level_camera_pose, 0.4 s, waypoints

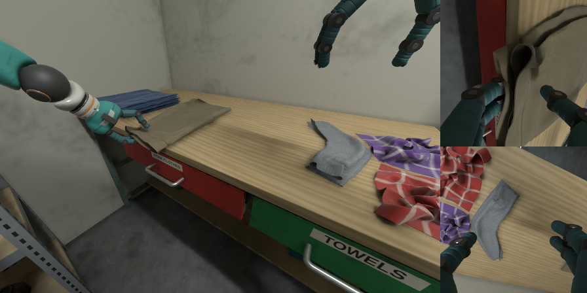R 231 0 298, 3 98 17, -99 0 17, 99, tips 0 -59 145, 12 58 147, -12 57 147. L -272 230 467, 36 77 53, 44 -64 63, 30, tips 0 45 145, 12 -2 147, -12 -3 146. Base. Head 35 30. Camera 1060, 0 50 87, 100 0 0
R558500324503598517401500517099t500500500i500500500m500500500 L432558367536577553544436563030t500500500i500500500m500500500 B500500500 E500500

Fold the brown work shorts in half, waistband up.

L432558367536577553544436563019t500490501i500502500m500503500
